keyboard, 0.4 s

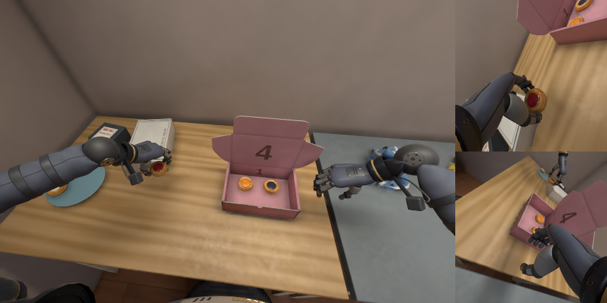R 325 527 263, 0 100 1, -98 0 21, 52, tips 15 13 124, 21 80 125, 4 81 125, -12 81 121, -27 83 109. L -248 530 371, -13 98 12, -67 0 -74, 55, tips 15 -12 124, 24 -84 126, 6 -80 125, -9 -40 64, -21 -39 58. Base. Head 3 50. Camera 656, 0 77 64, 100 0 0

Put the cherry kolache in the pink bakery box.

L> d92 r3 s15 e12 x1
